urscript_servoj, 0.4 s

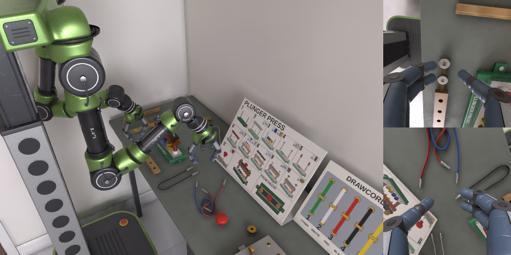R joints 9 -7 134 -12 -89 -164, 426 -298 910, -1 2 -100, -87 49 1, 42, tips 0 -30 145, 12 29 146, -12 29 147. L joints -38 -28 136 -23 -78 -143, 297 101 830, -4 0 -100, 100 1 -4, 33, tips 0 26 146, 12 -25 146, -12 -25 146. Torso joints 594. Base. Camera -43 -1072 1679, 39 72 -57, 87 -50 -4
servoj([0.1628, -0.1197, 2.3365, -0.2058, -1.5595, -2.8584]) # right
rq_move(171) # right
set_thumb([0.000, -0.030, 0.145]) # right
set_index([0.012, 0.029, 0.146]) # right
set_middle([-0.012, 0.029, 0.147]) # right
servoj([-0.6641, -0.4862, 2.3706, -0.4026, -1.3578, -2.4912]) # left
rq_move(188) # left
set_thumb([0.000, 0.026, 0.146]) # left
set_index([0.012, -0.025, 0.146]) # left
set_middle([-0.012, -0.025, 0.146]) # left
set_torso([0.594])
set_base([0.000, 0.000, 0.0000])

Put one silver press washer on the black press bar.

servoj([0.4455, -0.0479, 2.1593, -0.1683, -1.4362, -2.9061]) # right
set_index([0.012, 0.028, 0.146]) # right
rq_move(189) # left
set_base([0.000, 0.000, -0.0001])
